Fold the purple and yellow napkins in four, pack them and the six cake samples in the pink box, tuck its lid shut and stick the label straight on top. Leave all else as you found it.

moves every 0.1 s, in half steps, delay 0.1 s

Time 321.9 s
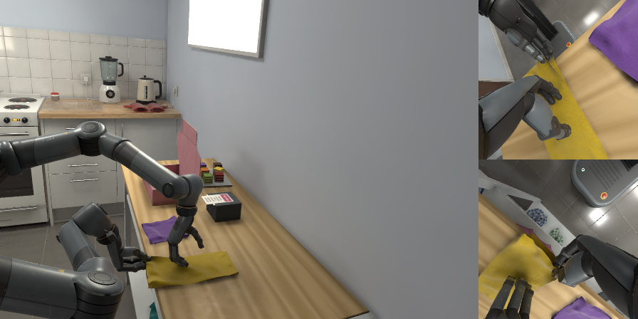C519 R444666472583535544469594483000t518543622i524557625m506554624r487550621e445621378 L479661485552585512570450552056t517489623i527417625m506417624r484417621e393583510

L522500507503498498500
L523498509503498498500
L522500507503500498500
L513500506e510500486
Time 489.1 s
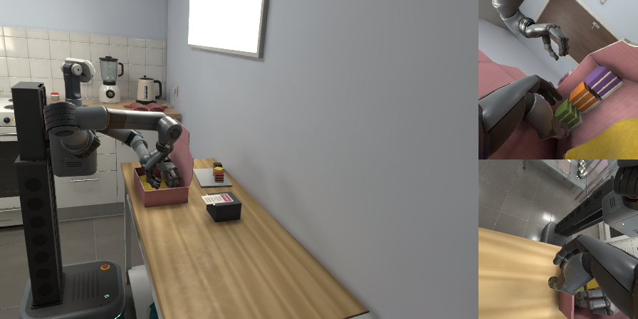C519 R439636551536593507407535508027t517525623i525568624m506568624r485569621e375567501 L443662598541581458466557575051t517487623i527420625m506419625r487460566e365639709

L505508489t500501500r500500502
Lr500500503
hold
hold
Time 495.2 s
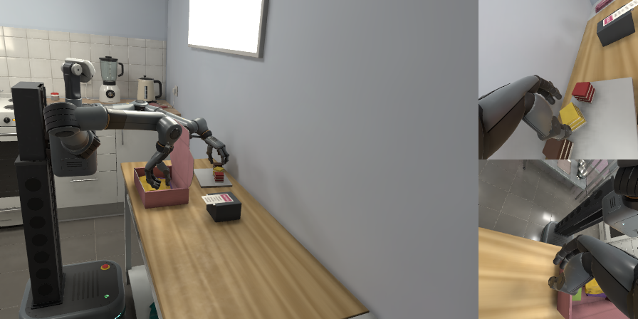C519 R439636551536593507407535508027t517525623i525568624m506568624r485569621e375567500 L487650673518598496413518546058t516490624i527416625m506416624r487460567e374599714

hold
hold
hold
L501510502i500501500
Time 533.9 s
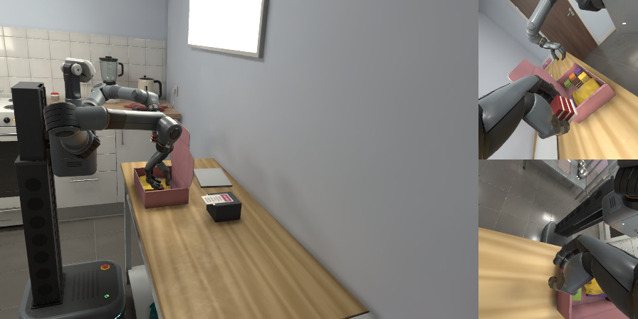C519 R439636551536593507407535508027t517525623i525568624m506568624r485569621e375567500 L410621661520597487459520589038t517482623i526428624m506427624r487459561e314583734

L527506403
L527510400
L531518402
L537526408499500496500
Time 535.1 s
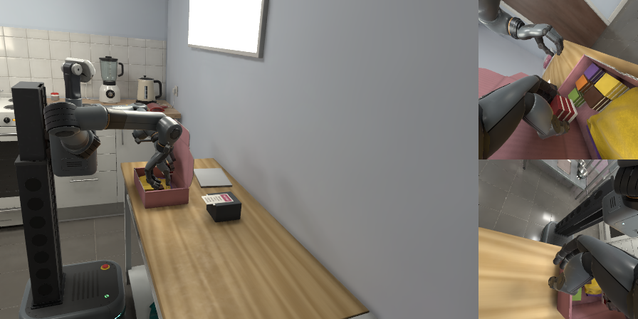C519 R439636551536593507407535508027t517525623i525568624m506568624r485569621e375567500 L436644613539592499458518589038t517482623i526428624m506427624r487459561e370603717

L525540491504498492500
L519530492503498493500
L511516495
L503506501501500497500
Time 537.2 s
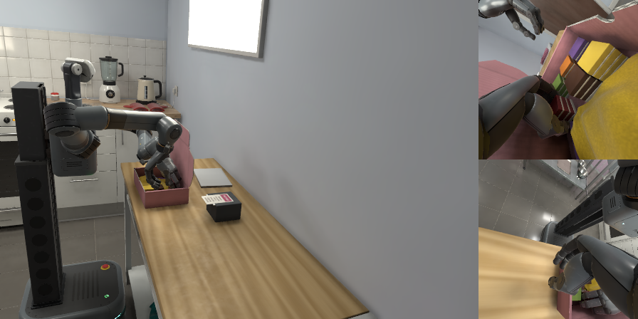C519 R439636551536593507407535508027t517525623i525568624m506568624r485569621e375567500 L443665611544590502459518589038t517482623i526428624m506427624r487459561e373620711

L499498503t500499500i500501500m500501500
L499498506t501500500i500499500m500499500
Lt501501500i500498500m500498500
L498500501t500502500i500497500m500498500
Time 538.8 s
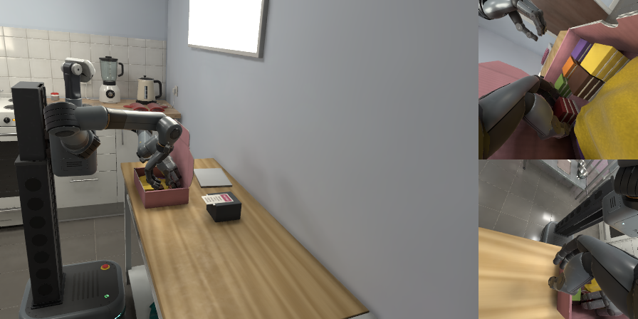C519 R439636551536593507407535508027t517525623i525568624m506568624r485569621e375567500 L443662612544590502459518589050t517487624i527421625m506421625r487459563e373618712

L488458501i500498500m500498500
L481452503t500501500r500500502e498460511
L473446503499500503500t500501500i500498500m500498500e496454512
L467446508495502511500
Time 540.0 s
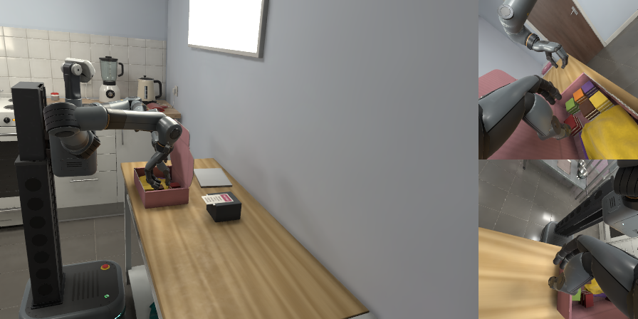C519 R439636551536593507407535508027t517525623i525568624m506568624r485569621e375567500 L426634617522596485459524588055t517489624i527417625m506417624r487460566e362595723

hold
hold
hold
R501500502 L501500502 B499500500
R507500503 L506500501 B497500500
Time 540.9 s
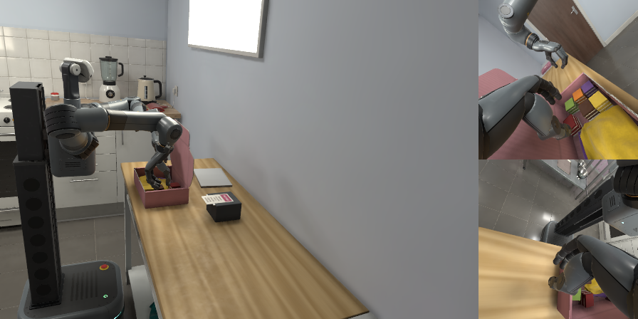C519 R439636551536593507407535508027t517525623i525568624m506568624r485569621e375569499 L426634617522596485459523588055t517489624i527417625m506417624r487460566e361595722

R520500508 L522500507 B488500500
R523500509 L523500509 B487500500
R524500511 L524500511 B486500500
R527500511 L527500511 B486500500
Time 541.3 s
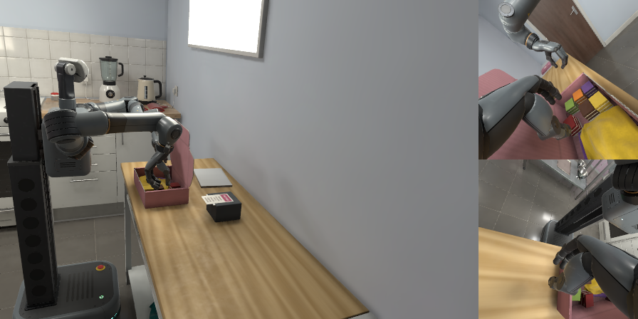C519 R439636551536593507407535508027t517525623i525568624m506568624r485569621e376572497 L426634617522596485459523588055t517489624i527417625m506417624r487460566e357595720

R528500513 L529498512 B485500500
R529500512 L529498512 B484500500
R529500512 L529500512 B484500500
R527498511 L528500513 B484500499
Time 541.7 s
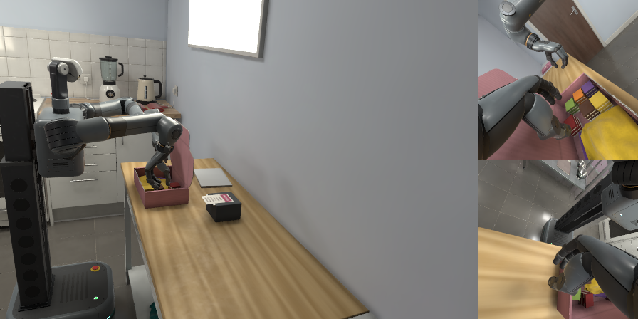C519 R439636551536593507407535508027t517525623i525568624m506568624r485569621e378578495 L426634617522596485459523588055t517489624i527417625m506417624r487460566e353595716

R528500513 L528500513e505498497 B484500499
R528500513 L527500511e507498496 B485500500
R524500511 L526500509e507502496 B486500500
R524500511 L524502511e507504496 B487500500
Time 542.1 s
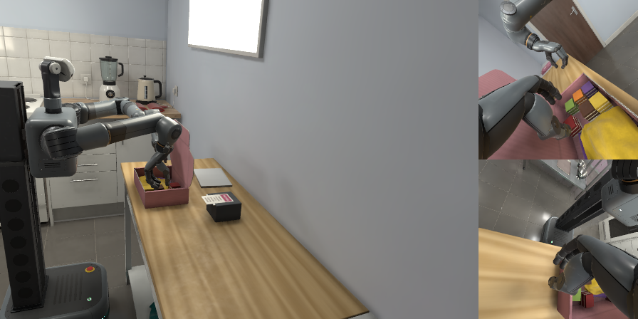C519 R439636550536593507407535508027t517525623i525568624m506568624r485569621e378584494 L426633617522596485459523588055t517489624i527417625m506417624r487460566e348595712

R521500510 L523500509e505504497 B488500500
R520500508 L520500508e507498493 B490500500
R516500506 L516500506 B491500500
R513498506 L513498506 B493500500
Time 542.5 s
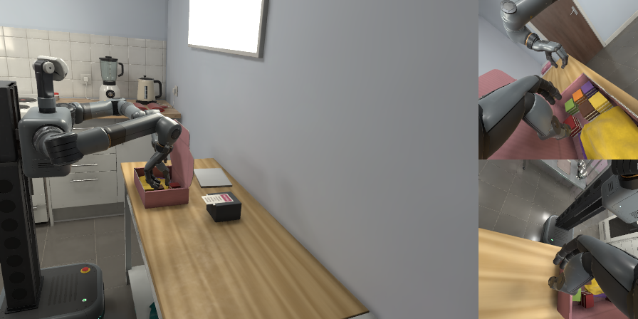C519 R439636551536593507407535508027t517525623i525568624m506568624r485569621e378588494 L426634617522596485459523588055t517489624i527417625m506417624r487460566e345596709

R508498504 L509498503 B495500500
R504500502 L505500504 B496500500
L504500502
hold
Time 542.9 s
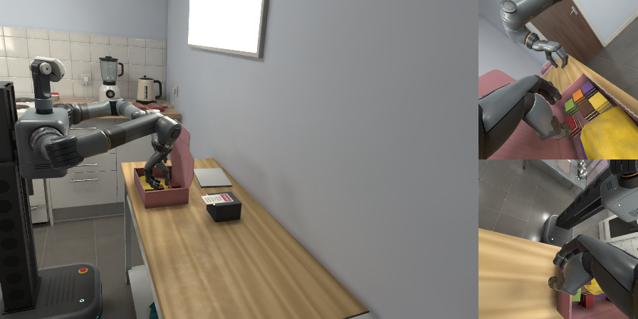C519 R438636550536593507407535508027t517525623i525568624m506568624r485569621e378590494 L425634616522596485459523588055t517489624i527417625m506417624r487460566e343596707

R501500502 L500500500
hold
R500500500
hold
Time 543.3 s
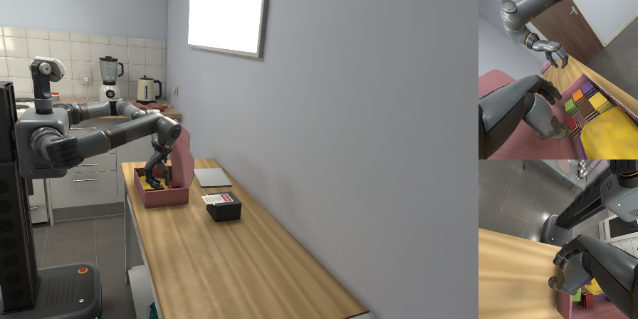C519 R439636551536593507407535508027t517525623i525568624m506568624r485569621e378590494 L426634617522596485459523588055t517489624i527417625m506417624r487460566e343596707

hold
hold
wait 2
R500500500e500494500 L500500500e500496500
Re499488498 Le500492500
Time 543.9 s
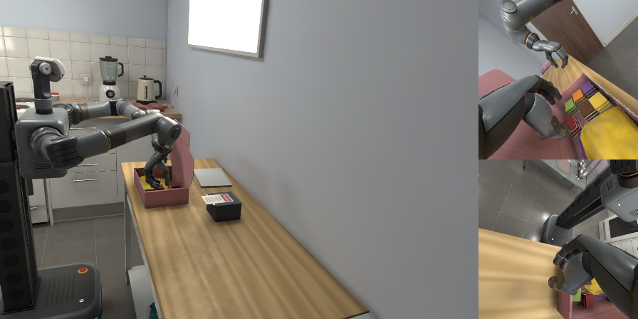C519 R439636550536593507407535508027t517525623i525568624m506568624r485569621e378590494 L426634617522596485459523588055t517489624i527417625m506417624r487460566e343596707

R500502500e499482498 Le500488500
Re499478498 Le500486500
Re499474498 Le500484500
Re499474498 Le501482502
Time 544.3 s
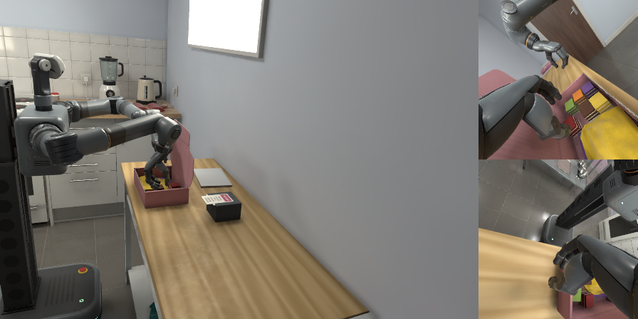C519 R439636550536593507407535508027t517525623i525568624m506568624r485569621e378587494 L426633617522596485459523588055t517489624i527417625m506417624r487460566e343594707

Re501476497 Le500482500
Re501470497 Le500480500
Re502466499 Le502476499
Re502466499 Le502474499
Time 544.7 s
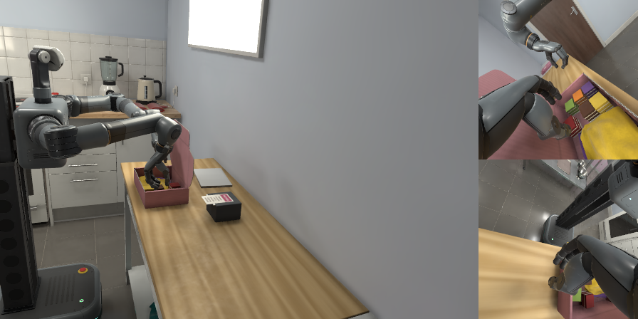C519 R439636550536593507407535508027t517525623i525568624m506568624r485569621e378581493 L426634617522596485459523588055t517489624i527417625m506417624r487460566e344589707

Re503468501 L500500500e502476499
Re503472501 Le502480499
Re503474501 Le502482499
R500498500e503476501 Le501482497
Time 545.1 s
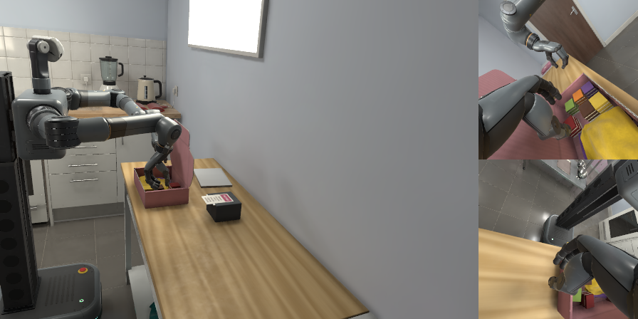C519 R438636550536593507407535508027t517525623i525568624m506568624r485569621e378574493 L426634617522596485459523588055t517489624i527417625m506417624r487460566e344584707

R500498500e503480501 Le501484497
Re503484501 L500498500e500486500
Re501488502 L500498500e501492497
Le498492501
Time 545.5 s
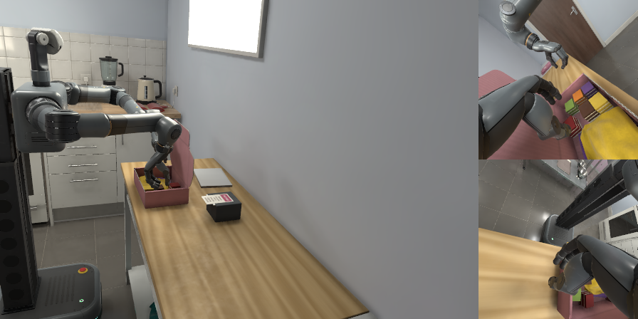C519 R438636551536593507407535508027t517525623i525568624m506568624r485569621e379570493 L425634617522596485459523588055t517489624i527417625m506417624r487460566e344581707

hold
hold
hold
R507494503501502502500t500498500i500502500m500501500r500501500 L502496506501498497500
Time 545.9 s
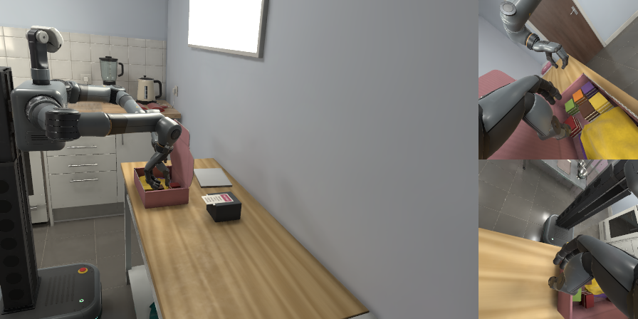C519 R438636550536593507407535508027t517525623i525568624m506568624r485569621e379569493 L425634617522596485459523588055t517489624i527417625m506417624r487460566e344580707

R512490504503502505500t500497500i500503500m500503500r500503500 L502492513503498493500
R518486505504504507500t500496500i500504500m500504500r500504500 L499492520503498491500
R520484508504504507500 L498490523504498488500
R523482509506504508500t500495500i500505500m500505500r500505500 L499490524506496487500
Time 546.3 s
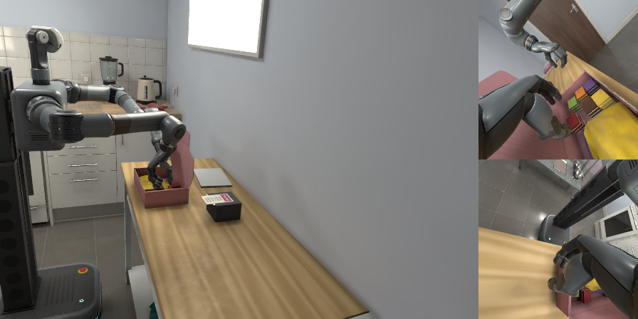C519 R441634551533594508406532511033t517522623i526571624m506571624r485572621e381570494 L426632620527595487459523588055t517489624i527417625m506417624r487460566e342579708

R526482507507506510500t500497500i500503500m500502500r500502500 L499488524506496487500
R530478509507506510500t500493500i501507500m500507500r499507500 L501488526506496487500
R532478512508506512500t500498500i500502500m500502500r500502500 L502488525506496487500
R534476516509508513500t500493500i501506500m500507500r499507500 L504490528506496487500
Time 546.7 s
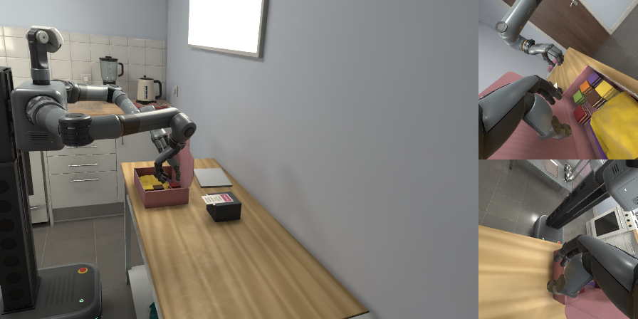C519 R447629553526596512404524516043t517517624i526577624m506577624r485577621e386573499 L426630626537592492459524588055t517489624i527417625m506417624r487460566e337580712

R532476519509508513500t500498500i500501500m500502500r500502500 L505490526506498487500
R527480523508508512500t500493500i501507500m500507500r499507500 L509490525507498488500
R522482529508510509500t500498500i500502500m500501500r500501500 L511490524505496489500
R518484534507510507500t500493500i501507500m500506500r499506500 L513490523503496491500
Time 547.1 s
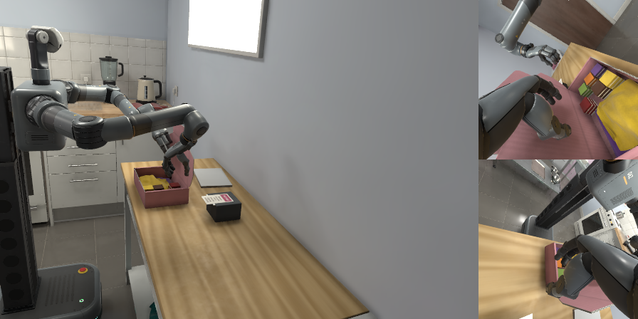C519 R454625558517597517404513524053t517512624i527581624m506582625r484582621e393577506 L428627631546589497459524588055t517489624i527417625m506417624r487460566e334581714

R514486536507510507500t500498500i500501500m500501500r500501500 L513492520503498493500
R510488537509508506500t500493500i501506500m500507500r499507500 L511494517504498495500
R509490535509508506500t500498500i500501500m500502500r500502500 L511496512502498496500
R507490532508506504500t500493500i501507500m500507500r499507500 L508496509501500497500
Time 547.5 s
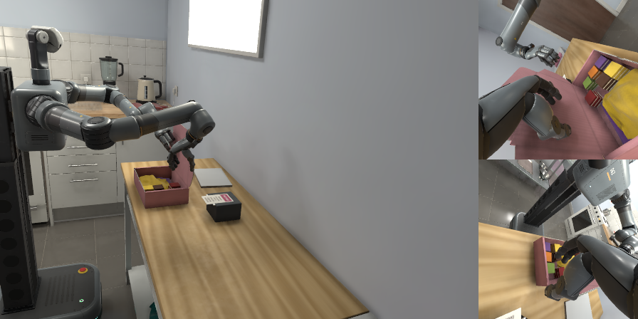C519 R457622566513597522405506531063t516507624i527586624m506586625r484587621e397578512 L431626636550586501459523588055t517489624i527417625m506417624r487460566e332581715

R506490527507506503500t500498500i500502500m500502500r500502500 L504496507501500497500
R506492523505506504500t500493500i501507500m500507500r499506500
R504494521505504504500t500498500i500502500m500502500r500502500
R504496517504504502500t500495500i500505500m500505500r500504500 L500500500
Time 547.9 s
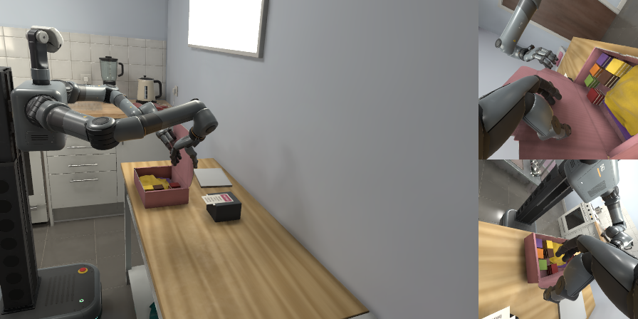C519 R458620572511596526406501535074t516502624i528592625m506592625r483592621e399579516 L432625637552586501459524588055t517489624i527417625m506417624r487460566e332581715

R503496512r500503500
R502498506501502502500m500502500
Rr500501500
hold
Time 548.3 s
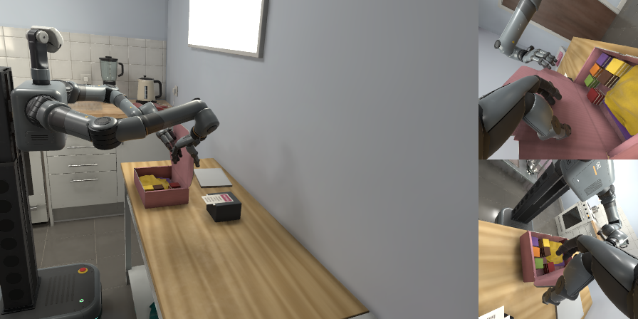C519 R459620574510596527407500537080t516498624i528595625m506595625r483595621e400580518 L432625637552586501459524588055t517489624i527417625m506417624r487460566e332581715

hold
R496500505
R493500514
R492500520e500492500
R490500521e500494500
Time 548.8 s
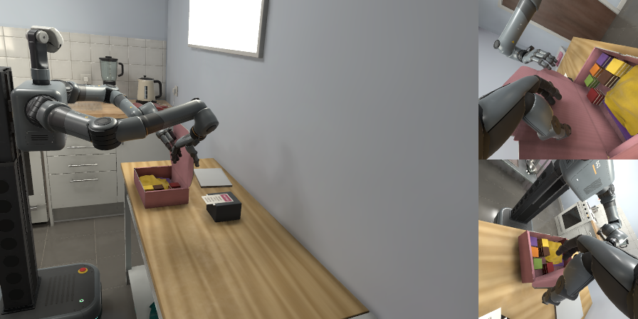C519 R458620576510596527407500537081t516498624i528595625m506595625r483595621e400580518 L432625637551586501459524588055t517489624i527417625m506417624r487460566e332581715

R486498519
R482500517500502500500
R478500507500506500500t500502500
R474500501501510502500
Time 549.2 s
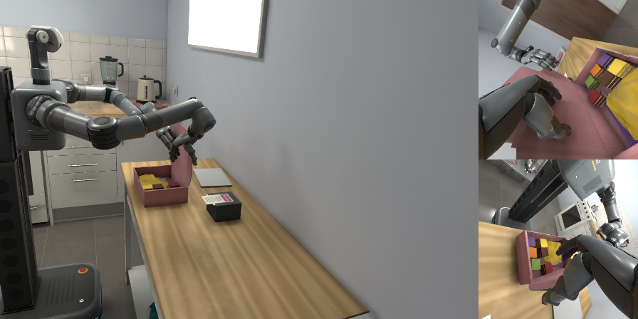C519 R455620580511596526408500538082t517497623i528595625m506595625r483595621e400579517 L432625637551586501459524588055t517489624i527417625m506417624r487460566e332581715

R474498498499512503500
R474498498499512503500
R474498501499514503500t500503500
R473498503499514503500
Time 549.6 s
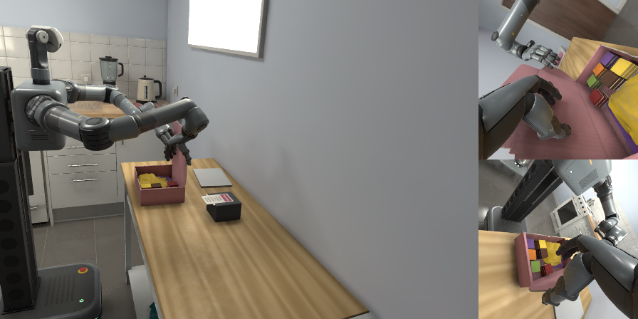C519 R449620579512596525412499547081t517497623i528595625m506595625r483595621e396579511 L432625637552586501459524588055t517489624i527417625m506417624r487460566e332581715

R474498508499514503500
R476498511501514502500t500502501
R477500513501514502500
R477498516499512503500
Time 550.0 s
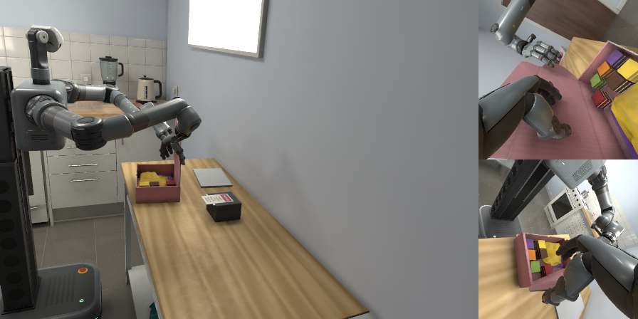C519 R444620581513596524417497556080t517498623i528595625m506595625r483595621e392577506 L432625637551586501459524588055t517489624i527417625m506418624r487460566e332581715

R478498517499512503500
R482500519499512503500
R486500522499512503500 Lm500499500
R488500522501510502500
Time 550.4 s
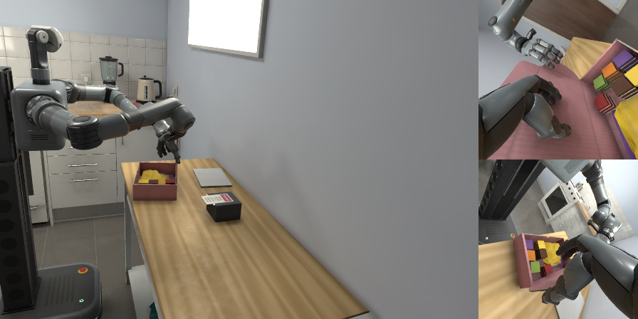C519 R440619585513597522423496564080t517499624i528595625m506595625r483595621e390576503 L432625637551586501459524588055t517489624i527417625m506418624r487460566e332581715

R492500520501510502500
R492498517501508502500 Lm500498501
R493500514500506500500e500492500
R495500511500506500500
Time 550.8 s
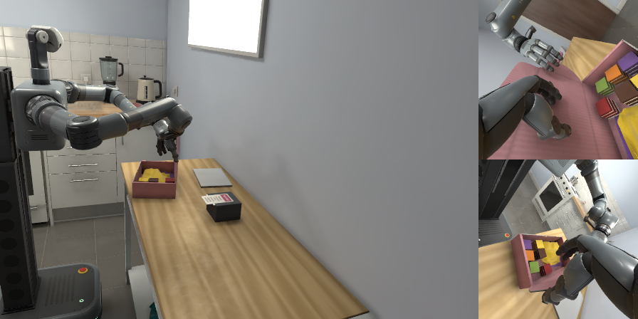C519 R438619589513597521428495569080t517499624i528595625m506595625r483595621e390576503 L432625637551586501459524588056t517489624i527417625m506417625r487460566e332581715

R497498507
Lm500499500
hold
R500500500t500502500
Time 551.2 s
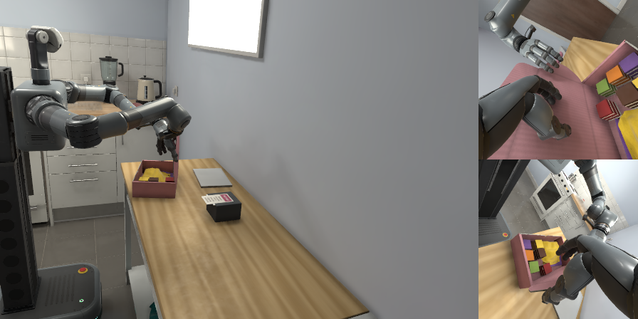C519 R437619590514597521429495571080t517499624i528595625m506595625r483595621e390575503 L432625637551586501459524588056t517489624i527417625m506417625r487460566e332581715

Rt500501500i500499500r500498500
R500500500t500505501i500496501m500498500r501494500 L496498505501504502500
R502500499t500499500i500499500m500499500r500498500 L492498510502510503500
R504500499499498498500t500504500i500498500m500499500r500496500 L487498513503514505500m500501500
R504500499t500507500i500497500m500499500e504502502 L485496517503516505500e495440503
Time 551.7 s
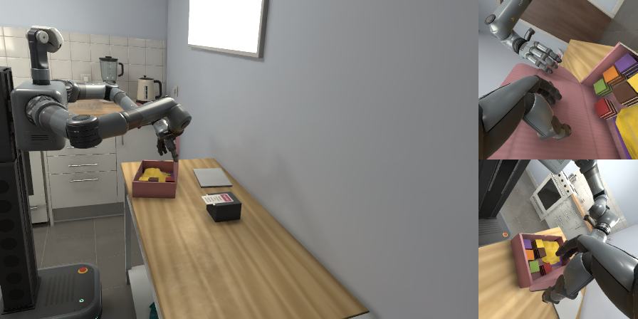C519 R438619590514597521429495571077t517500624i528593625m506594625r483591621e390575503 L431625638550587499463522590056t517489624i527417625m506416625r487460566e332577716

R506500498502498499500t500514501i500493501m500497500 L482494524503518508500
R505500497502498499500t500511501 L478492529504520509500
R503500498t500497500i500501500m500499500r500502500 L473490532504524509500
R504500499499500498500t500493499r500501500 L471492539506526508500
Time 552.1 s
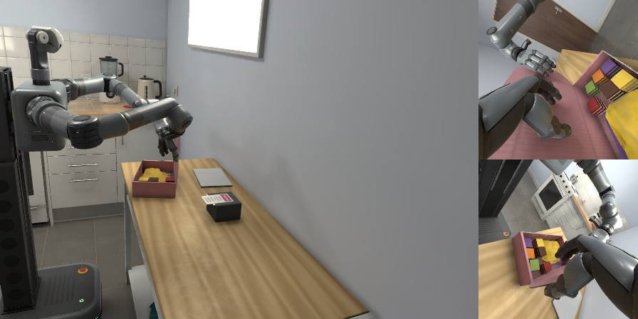C519 R439619589514597521428495569063t517510625i527587626m506591625r484589621e390576503 L427623643545589494475518595056t517489624i527417625m506417625r487460566e330566717

R506500501501498497500t500497499i500502499m500499500r500501500 L471494546504524507500
R504500499t500506500i500497500m500497500r500499500 L473494549503520505500e474508512
R503500498501498497500t500500499i500500499m500498500 L476496550505518504500e478504510
R505502497t500503500i500498500m500498500r500495500 L478496550505518504500e481504508
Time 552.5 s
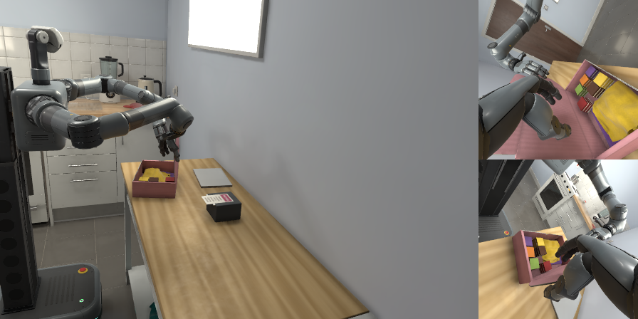C519 R440619589516596522427496569065t517508624i527588625m506590625r484590621e391576503 L420622653540591489491515598056t517489624i527417625m506417625r487460566e324568719

R504502499499494498500t500510500i500494500m500496500 L479496552505520504500e489504505
R503500505499492496500t500504500i500495500m500495500 L484496556505518504500
R502500506499492496500t500503500i500495500m500495500r500495500 L489498555505518504500
R499500506501492497500t500501500i500495500m500495500r500495500 L492496556505520504500
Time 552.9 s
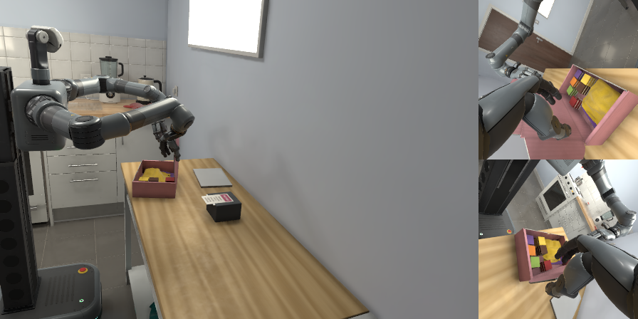C519 R441620590517596522424498565055t517513624i527583625m506586625r484586621e391576504 L416621664536592487505512599056t517489624i527417625m506417625r487460566e321569721

R498500504501494497500m500495500r500495500 L496498555506520506500
R499500503499494498500t500501500i500499500m500499500r500497500 L502498554506520506500
R499500503499496498500t500509499i500495500m500497500r500498500 L514498553508524504500
Rt500500499i500499500m500499500 L523498549508526504500e550502478
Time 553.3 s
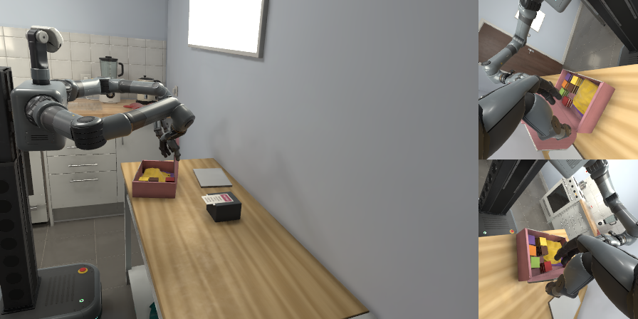C519 R441620590517596523421500561051t517514624i527580625m506582625r484580621e392577505 L415620676531594485521509597056t517489624i527417625m506417625r487460566e322571720

Rt500507499i500495499m500496499 L536500536507528503500e567500467
Rt500496500i500502500m500499500 L543500522508530502500
L547498509508528502500
L544498502507524500500
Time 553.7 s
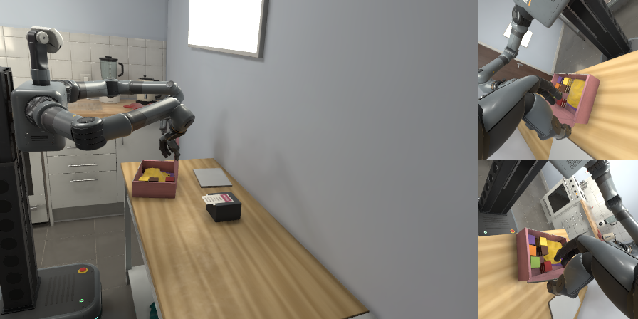C519 R441620591518596523421500561044t517517623i526577625m506579624r484580621e392578506 L423619684526595483542505591056t517489624i527417625m506417625r487460566e336572713

L538500499506520498500
L531500499504518499500
L524500501504514499500
L517502501503510498500
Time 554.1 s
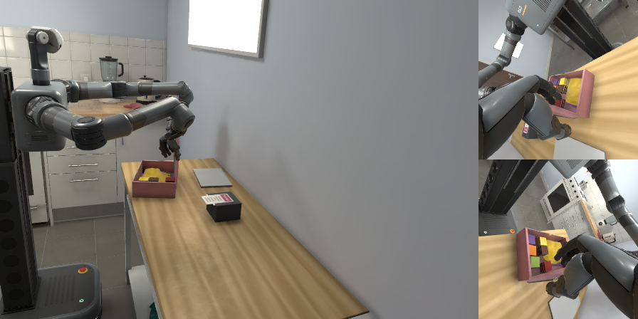C519 R441620591518596523421500561049t517514623i526579625m506579625r484580621e392577506 L431619683523596482556502583056t517489624i527417625m506417625r487460566e349572702

R500500500 L510500501502506499500
hold
hold
hold
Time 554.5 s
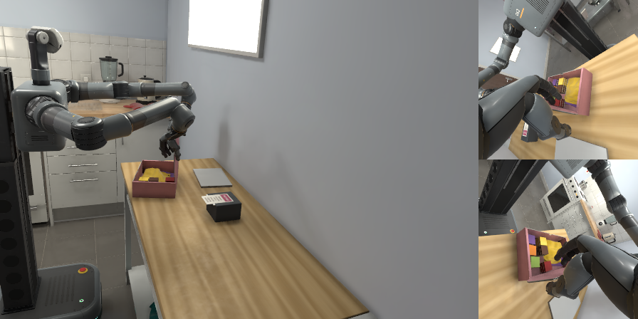C519 R441620591518596523421500561049t517514623i526579625m506579625r484580621e392577506 L433619683523596482559501581056t517489624i527417625m506417625r487460566e354572696

hold
Lt500503501i500497501m500499500r500500501
Lt500510501i501491502m500493501r500501513
Lt500518499i502483500m500484500r500489538
Lt500520498i502483499m500479500r497454553
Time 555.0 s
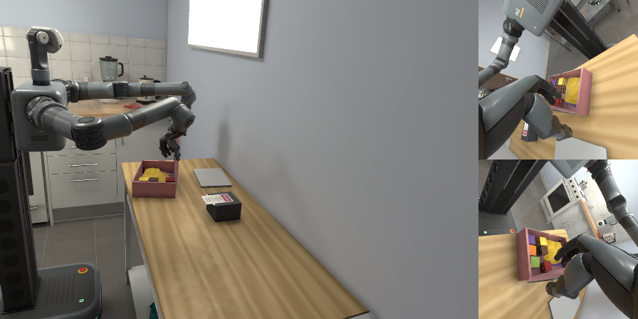C519 R441620591518596523421500561049t517514623i526579625m506579625r484580621e392578506 L433619684523596482559501581067t517495625i527411626m506413626r487461574e353572697

Lm500482499r495436541
Lt500508498i501493498m500490499r495441518
Lr497463499
Lr498479495
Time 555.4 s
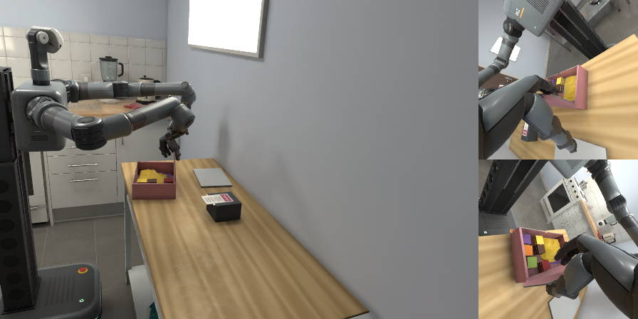C519 R441620591518596523421500561049t517514623i526579625m506579625r484580621e392578506 L432619684523596482559501581096t517512622i529396624m506391624r483401623e353572697

Lr498483494
Li500499500m500505501
hold
Lm500508502
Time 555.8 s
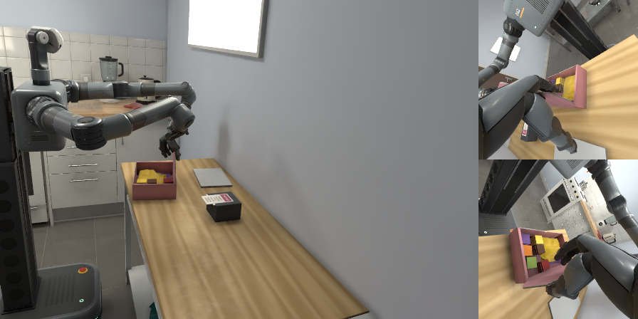C519 R441620591518596523421500561049t517514623i526579625m506579625r484580621e392577506 L432619684523596482558501581096t516513622i529394623m506387623r482391621e354572696

Lm500510502
Lm500511502r499492496
Rt500501501 Lm500512502
Lm500513503r499492496
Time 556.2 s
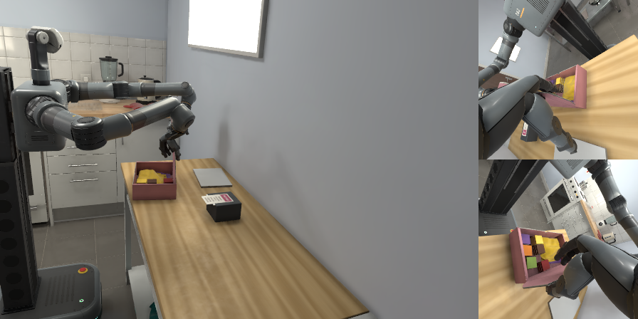C519 R441620590518596523421500561049t517514623i526579625m506579625r484580621e392577506 L432619684523596482558501581096t516513621i529394623m506388623r482392621e354572696

Rr500499500 Lm500513503
Lm500514503r499492496
Lm500514503
Rt500502499 Lm500515503
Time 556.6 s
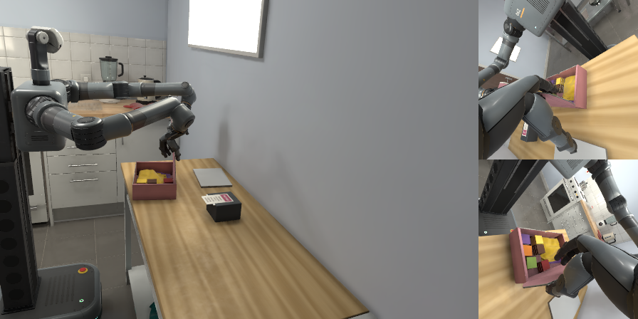C519 R441620590518596523421500561049t517514624i526579625m506579625r484580621e392577506 L432619684523596482559501581096t516513622i529394623m506389624r482393621e354572696

Lm500515503
Lm500516503
Lr499489496
Lm500516502
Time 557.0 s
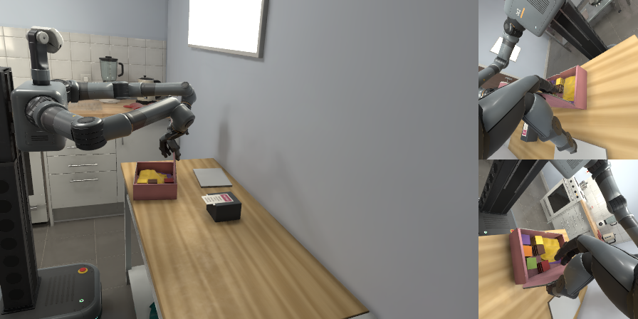C519 R441620591518596523421500561048t517515623i526579625m506579625r485579621e392577506 L432619684523596482558501581096t516513622i529394623m506390624r482394621e354572696

Lm500517502
Rt501500500r500499499 Lr499489496
Lm500517502
Rt501499500 Lm500518502
Rt500499500 Lr499489495
